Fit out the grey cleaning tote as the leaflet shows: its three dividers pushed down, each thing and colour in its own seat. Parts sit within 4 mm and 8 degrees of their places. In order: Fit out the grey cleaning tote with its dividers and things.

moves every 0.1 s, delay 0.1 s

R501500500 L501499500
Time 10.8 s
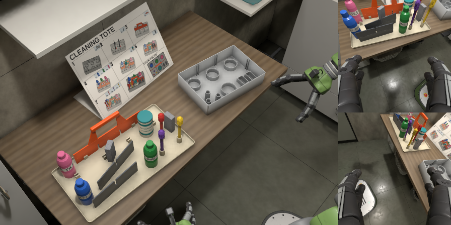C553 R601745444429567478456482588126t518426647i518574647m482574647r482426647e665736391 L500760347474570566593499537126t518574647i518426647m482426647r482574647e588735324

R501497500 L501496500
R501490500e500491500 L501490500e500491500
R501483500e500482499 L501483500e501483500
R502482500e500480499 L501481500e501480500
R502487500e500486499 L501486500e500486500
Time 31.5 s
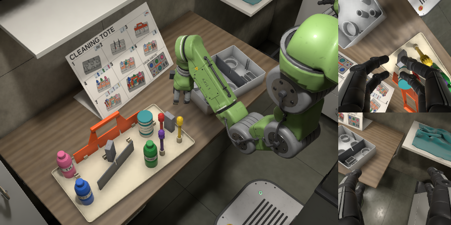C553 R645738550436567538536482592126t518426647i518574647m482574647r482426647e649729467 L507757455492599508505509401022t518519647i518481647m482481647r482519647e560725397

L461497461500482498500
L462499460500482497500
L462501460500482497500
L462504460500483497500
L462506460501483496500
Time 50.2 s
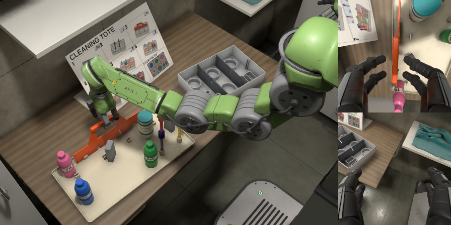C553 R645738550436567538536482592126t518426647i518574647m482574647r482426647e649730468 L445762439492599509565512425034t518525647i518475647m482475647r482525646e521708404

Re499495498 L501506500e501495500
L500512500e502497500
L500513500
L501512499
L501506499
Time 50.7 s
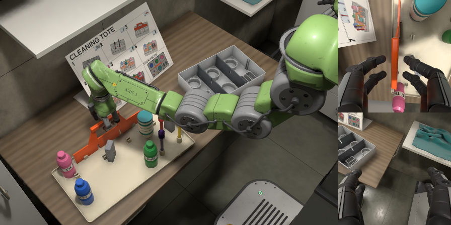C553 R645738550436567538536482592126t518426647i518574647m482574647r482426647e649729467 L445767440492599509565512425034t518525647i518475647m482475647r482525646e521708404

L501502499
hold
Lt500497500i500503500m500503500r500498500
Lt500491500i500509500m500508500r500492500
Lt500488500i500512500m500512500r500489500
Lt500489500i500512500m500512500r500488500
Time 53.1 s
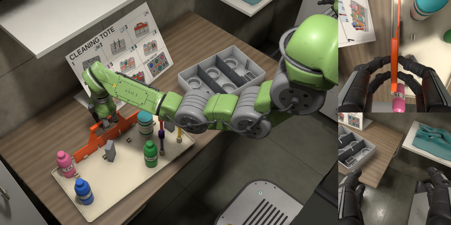C553 R645738550436567538536482592126t518426647i518574647m482574647r482426647e649729467 L445767439492599509565512425008t518512646i518488646m482488646r482512646e521708404

L501483500
L503479501
L507478503
L516478509500501500500
L525480517500502500500
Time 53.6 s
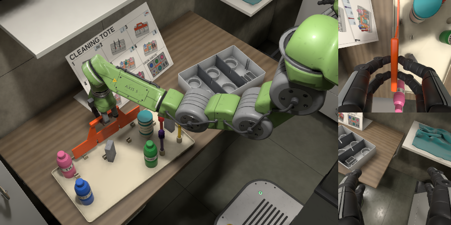C553 R645738550436567538536482592126t518426647i518574647m482574647r482426647e649729467 L446760440492599509565512425008t518512646i518488646m482488646r482512646e521706405

L534481523500503500500
L540481527500503500500
L543482529500503500500
L543484530500503500500e521502509
L543486530500504499500e520501510
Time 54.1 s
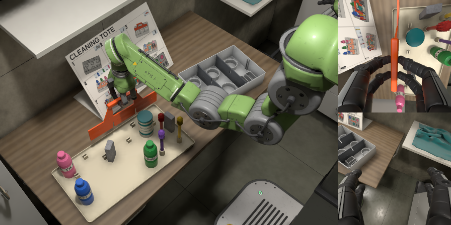C553 R645738550436567538536482592126t518426647i518574647m482574647r482426647e649729467 L465749455491599509561513422008t518512646i518488646m482488646r482512646e535708409

L544487529500503499500e518500509
L544488529500502499500
L545491529500502499500
L546492529500502499500
L546493529500502499500
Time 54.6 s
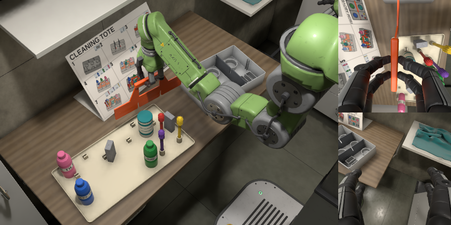C553 R645738550436567538536482592126t518426647i518574647m482574647r482426647e648729467 L486743470491599510557513419008t518512646i518488646m482488646r482512646e543708412

L546495528
L546497528501501499500
L547498527e516499509
L547499527e515499511
L546500526500500499500e515498512
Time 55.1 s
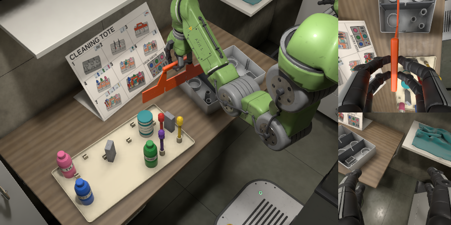C553 R645738550436567538536482592126t518426647i518574647m482574647r482426647e648729467 L513741487492599510556513418008t518512646i518488646m482488646r482512646e555706418

L546501526e514497514
L547502526e515497514
L547503526501500499500e515496514
L546504524e515496514
L544505523501499499500e515496515
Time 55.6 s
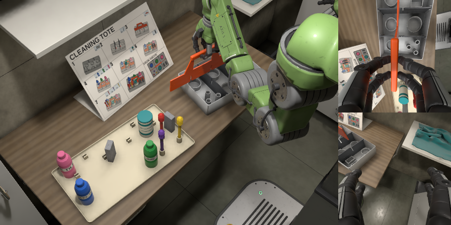C553 R645738550436567538536482592126t518426647i518574647m482574647r482426647e648729467 L538742503492599510556512418008t518512646i518488646m482488646r482512646e563704426

L539506521e513497514
L532508517e511499513
Re501500501 L521510511e507502509
L511511505
L504506501
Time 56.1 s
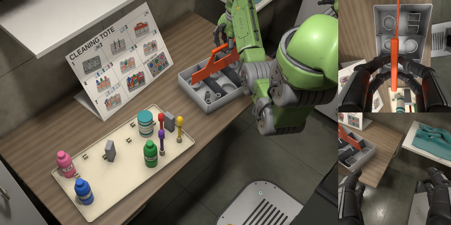C553 R645738550436567538536482592126t518426647i518574647m482574647r482426647e648729467 L555747513493599510557512419008t518512646i518488646m482488646r482512646e568704432

hold
Lm500523489r500479490
L501499498
L501499498500500499500
L500501498498501499500
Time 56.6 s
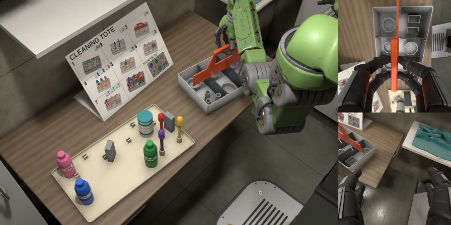C553 R645738550436567538536482592126t518426647i518574647m482574647r482426647e648729467 L556748513493599510557512419008t518512646i518488646m482488646r482512646e568704431

L499503497497501498500
L499503498
L500503498
L500503498500500500500
L500503498
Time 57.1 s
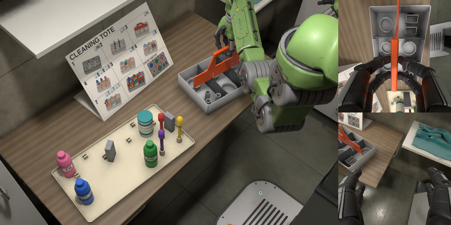C553 R645738550436567538536482592126t518426647i518574647m482574647r482426647e648729467 L555750512495600508556509418008t518512646i518488646m482488646r482512646e567704432

L500504499
L500505499
L500505498
L500504498
L500504498
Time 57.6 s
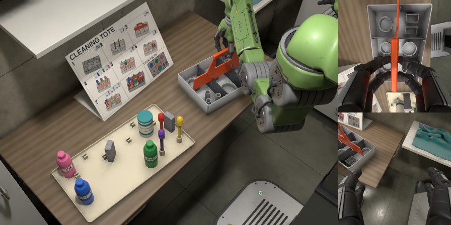C553 R645738550436567538536482592126t518426647i518574647m482574647r482426647e648729467 L556753512495600507556509418008t518512646i518488646m482488646r482512646e567705432

L500504499
L500505498
L500505498
L500505498
L500504499
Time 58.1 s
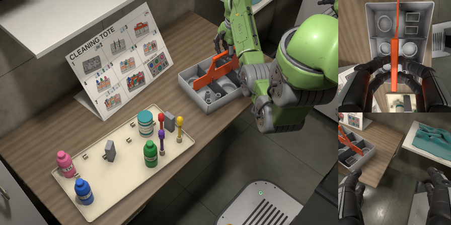C553 R645738550436567538536482592126t518426647i518574647m482574647r482426647e648729467 L555756512495600507556509418008t518512646i518488646m482488646r482512646e567706432

L500504499
L500504499
L500505498
L500505498
L501504498
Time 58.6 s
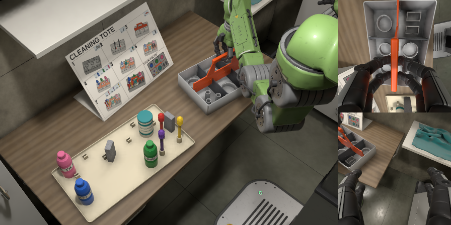C553 R645738550436567538536482592126t518426647i518574647m482574647r482426647e648729467 L555759512495600507556509418008t518512646i518488646m482488646r482512646e567707432

L501504498
L500505498
L500505499
L500504499
L500504498
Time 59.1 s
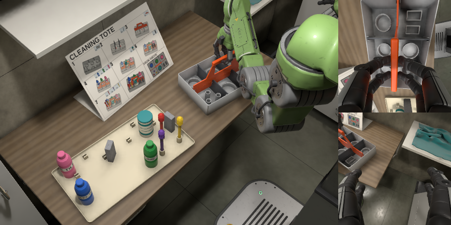C553 R645738550436567538536482592126t518426647i518574647m482574647r482426647e648729467 L556762513495600507556509418008t518512646i518488646m482488646r482512646e568708431

L500504498
L500505498
L500505499
L500505499
L500504498
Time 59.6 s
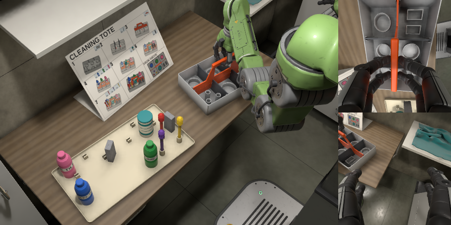C553 R645738550436567538536482592126t518426647i518574647m482574647r482426647e648729467 L556765512495600507556509418008t518512646i518488646m482488646r482512646e568709431

L500504498
L500504499
L500504499
hold
hold
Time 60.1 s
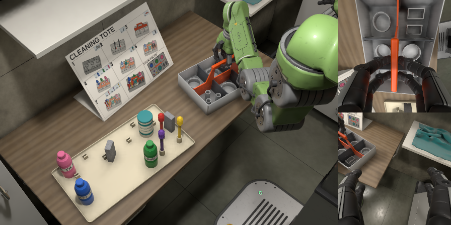C553 R645738550436567538536482592126t518426647i518574647m482574647r482426647e648729467 L555768513495600507556509418008t518512646i518488646m482488646r482512646e568710431

L500501498t500487494i500518492m500517493r500484493
Lt500496498i500507498m500506498r500494498
Lt500501500i500499500m500499500r500501500
Lt500501500i500499500m500499500r500501500
Lt500501500i500498500m500498500r500501500
Lt500502500i500498500m500498500r500502500
Lt500506500i500495500m500495500r500506500
Lt500507500i500494500m500494500r500507500
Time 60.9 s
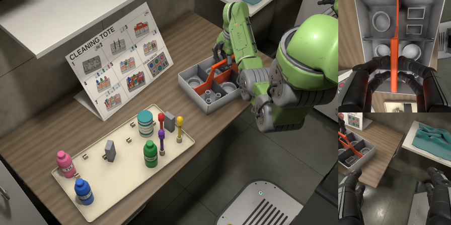C553 R645738550436567538536482592126t518426647i518574647m482574647r482426647e648729467 L555768512495600507556509418015t518515647i518484647m482485647r482515646e568710431

Lt500505500r500505500
hold
L500498499
L501491499
L500483499
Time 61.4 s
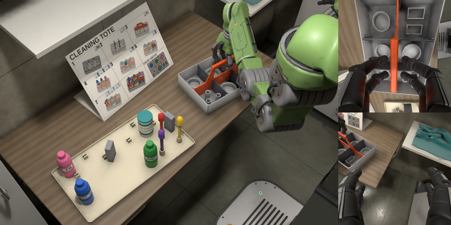C553 R645738550436567538536482592126t518426647i518574647m482574647r482426647e648729467 L555768512495600507556509418026t518521647i518479647m482479647r482521646e568709431

L496482494500501500500
L489484487499501500500t500503500i500498500m500497500r500503500
L481488479499502501500t500508500i500492500m500492500r500508500
L474491473499504501500t500513500i500487500m500486500r500513500
L468493466498505501500t500512500i500487500m500487500r500513500
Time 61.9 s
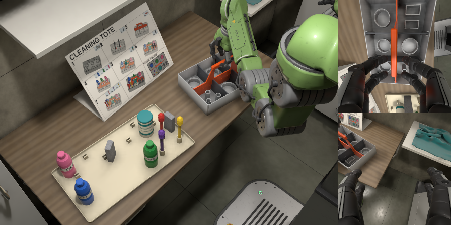C553 R645738550436567538536482592126t518426647i518574647m482574647r482426647e648729467 L550760506495600507554509416036t518526647i518474647m482474647r482526646e565710425

Re500499501 L464493463497505501500t500508500e491509478
L463495461497505502500
L463496461498505502500
L464497461498505502500
L464498460497505502500
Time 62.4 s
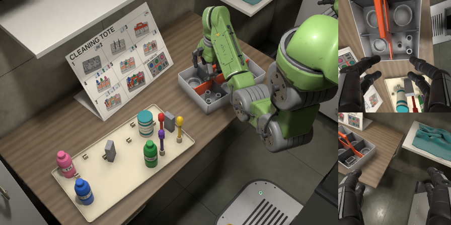C553 R645738550436567538536482592126t518426647i518574647m482574647r482426647e648729467 L531757487493600505546508411057t518537647i518464647m482464647r482536646e561714412

L464498460497505502500
L464498460498505502500
L464499460498505502500
L464500460498505502500
L464499460498505502500
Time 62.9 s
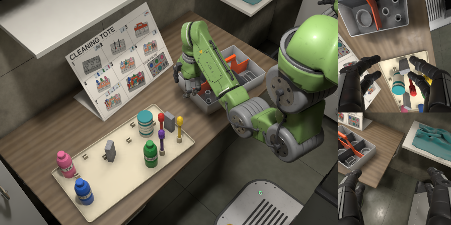C553 R645738550436567538536482592126t518426647i518574647m482574647r482426647e649729467 L512756466491600503537506407057t518537647i518464647m482464647r482536646e559716402

L465499460498505503500
L465499460498504503500
L464499461498504502500
L464500461498505502500
L464500461498505503500
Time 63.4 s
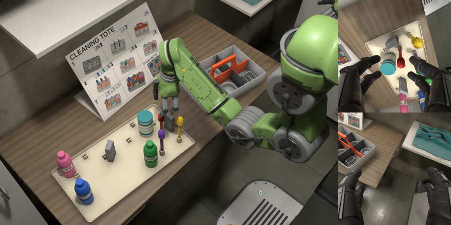C553 R645738550436567538536482592126t518426647i518574647m482574647r482426647e649729467 L493756445488599501528504404057t518537647i518464647m482464647r482537646e556718396

L464499461498505503500
L463499460498505503500
L463500461498504503500
L464500462499504503500
L464500462499505503500
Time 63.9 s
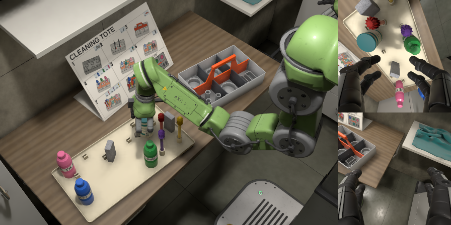C553 R645738550436567538536482592126t518426647i518574647m482574647r482426647e649729467 L473756424484599500519503402057t518537647i518464647m482464647r482537646e549719393

L464501461498505503500
L463501462498504503500
L463501462499504503500
L463500462499504504500
L463501462499504504500
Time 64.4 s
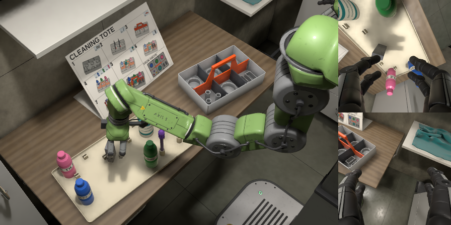C553 R645738550436567538536482592126t518426647i518574647m482574647r482426647e649729467 L454757403480598500510502401057t518537647i518464647m482464647r482537646e537718389

L464501463499504503500
L465502464499504503500
L469503468499504503500
L474504473499503503500
L481506481499502503500
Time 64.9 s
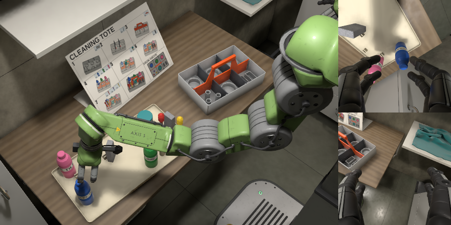C553 R645738550436567538536482592126t518426647i518574647m482574647r482426647e649729467 L436759384476597500503501400057t518537647i518464647m482464647r482537646e525714383

L489508489
L496505496500501501500
hold
L501499500
hold
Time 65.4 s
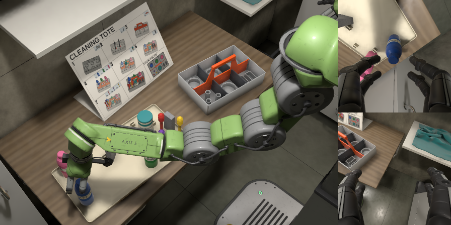C553 R645738550436567538536482592126t518426647i518574647m482574647r482426647e649729467 L431761380475597500501500400057t518537647i518464647m482464647r482537646e523713381

L501500500
L501505501
L501512502500500501500
L501519501
L501523500
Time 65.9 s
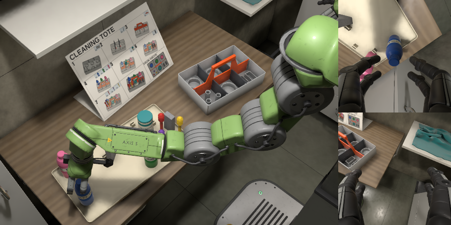C553 R645738550436567538536482592126t518426647i518574647m482574647r482426647e649729467 L431764380474597500501500400057t518537647i518464647m482464647r482537646e524714382

L501525500
L501524500
L501519500
L501513500
L501506500
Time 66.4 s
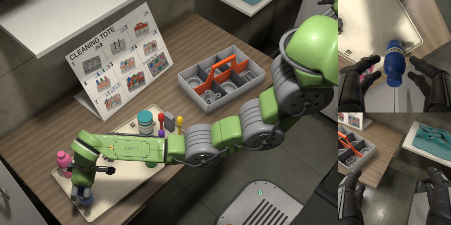C553 R645738550436567538536482592126t518426647i518574647m482574647r482426647e649729467 L431777381474597500501500400057t518537647i518464647m482464647r482537646e525717382

L501501499
hold
Lt500497500i500503500m500503500r500497500
Lt500491500i500509500m500508500r500492500
Lt500488500i500512500m500512500r500488500
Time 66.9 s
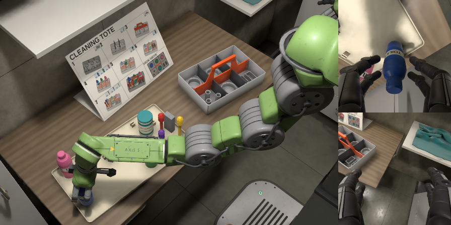C553 R645738550436567538536482592126t518426647i518574647m482574647r482426647e649729467 L431778381474596500501500400054t518535647i518465647m482465647r482535646e525717382

Lt500488500i500513500m500512500r500488500
Lt500489500i500511499m500512500r500488500
Lt500499500i500501499m500505500r500496500
Lt500496498i500507498m500505498r500496499
Lt500489495i500517494m500515494r500487495
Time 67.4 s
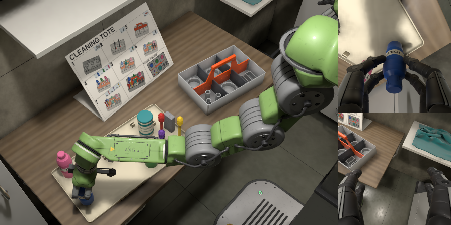C553 R645738550436567538536482592126t518426647i518574647m482574647r482426647e649729467 L431778381474596500501500400033t518524647i518475647m482476647r482524647e525717382

Lt500486495i500521493m500519493r500482494
Li500519494m500518494r500483494
Lm500517494
hold
L501497500
L501492500
L500485500
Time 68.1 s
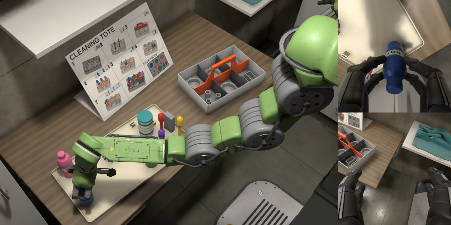C553 R645738550436567538536482592126t518426647i518574647m482574647r482426647e649729467 L431778381474597500501500400030t519523646i518477646m482477646r482523646e525717382

L502480501
L505477504t500486496i500520494m500518494r500482494
L512476511500502500500t500485495i500522492m500520493r500480493
L518477519500504500500t499483494i500524491m500523491r500477491
L525478527500505499500t499482494i500526490m500524491r500476491
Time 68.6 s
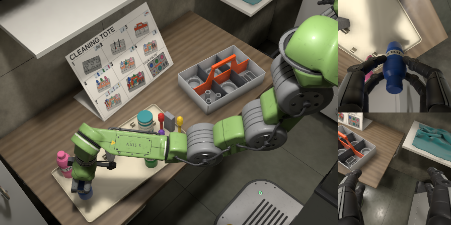C553 R645737550436567538536482592126t518426647i518574647m482574647r482426647e648729467 L434767384473596500499500400029t519522646i518477647m482478646r482523646e529717383

L529477533500505499500
L531477535500506499500
L532479536500506499500
L532481537500506499500
L532483538500507499500
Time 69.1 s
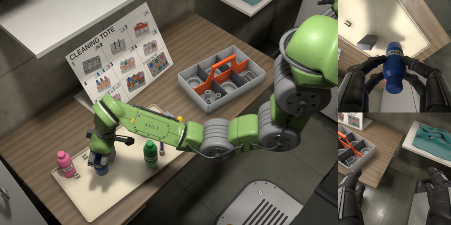C553 R645738550436567538536482592126t518426647i518574647m482574647r482426647e648729467 L449756402474596502489499401029t519522647i518477647m482478646r482522646e539718389

L531485539500507499500
L531487540500507499500
L531489541501507499500e513500510
L531491541501507499500e511501510
L531492542501507499500
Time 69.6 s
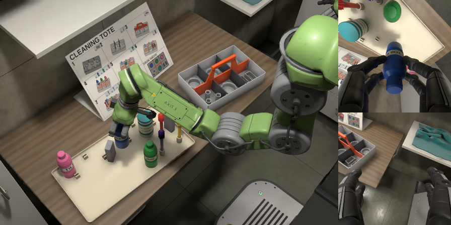C553 R645738550436567538536482592126t518426647i518574647m482574647r482426647e649729467 L465749424474597505476499403029t519522647i518477647m482478646r482522646e548718394

L531494542500506499500
L531496542500506499500
L531498542501507499500
L531499542501507499500
L531500541501507499500
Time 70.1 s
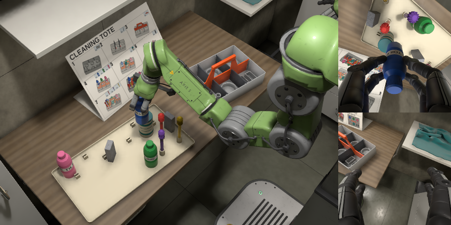C553 R645738550436567538536482592126t518426647i518574647m482574647r482426647e649729467 L481747447476597508465499406029t519522647i518477647m482478646r482522646e553717399

L531501540501507500500
L531502540501507500500
L531503541500507499500
Re500499500 L531505540500507499500e503501517
L532506540501507500500
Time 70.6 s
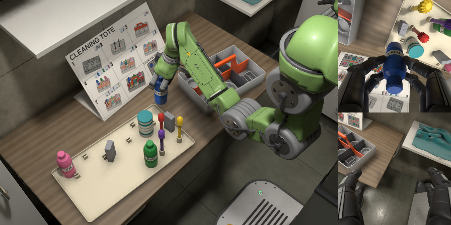C553 R645738550436567538536482592126t518426647i518574647m482574647r482426647e649729467 L497748470477597511454499411029t519522647i518477647m482478646r482522646e555716407

L532506539501506500500
L532507538501506499500
L531508538501506499500
L531509538501507500500
L531510537501507500500
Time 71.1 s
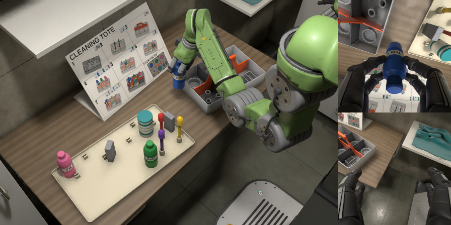C553 R645738550436567538536482592126t518426647i518574647m482574647r482426647e648729467 L514753492479597513444499417029t519522647i518477647m482478646r482522646e558715418

L529511534501506500500
L524511529501505500500
L518513521501504500500
L512515513
L506518505501501499500
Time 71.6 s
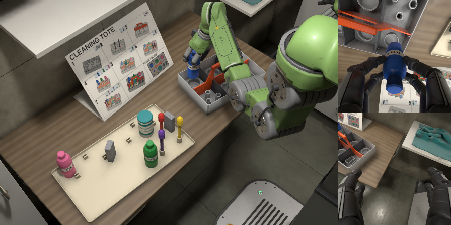C553 R645738550436567538536482592126t518426647i518574647m482574647r482426647e648729467 L527760508480597515436499423029t519522647i518477647m482478646r482522646e561714426

L500521500
L498520497
L499515497
L500507498
hold
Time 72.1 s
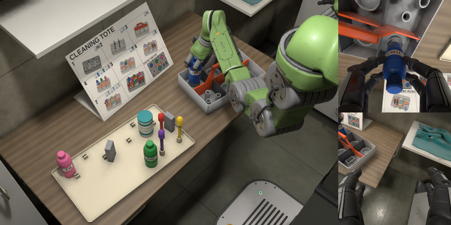C553 R645738550436567538536482592126t518426647i518574647m482574647r482426647e648729467 L527770509481597516436500423029t519522647i518477647m482478646r482522646e561716425

hold
L500499498
hold
L500500497
L500501497499500499500
L500502498
